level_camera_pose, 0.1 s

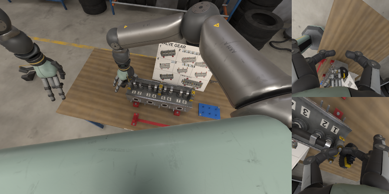R -107 595 388, 1 100 -1, -92 0 -40, 7, tips 0 -14 128, 23 88 141, 0 11 130, -23 86 141. L -424 484 325, -1 100 0, -17 0 99, 23, tips 0 21 129, 23 -103 129, 0 -19 131, -23 -102 129. Base. Camera 782, 0 90 44, 100 0 0
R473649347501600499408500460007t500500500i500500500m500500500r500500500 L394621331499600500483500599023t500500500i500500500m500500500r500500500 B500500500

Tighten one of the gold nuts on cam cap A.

R473649347501600499406500466009i500501499m500501500r500503499 Lr500501500
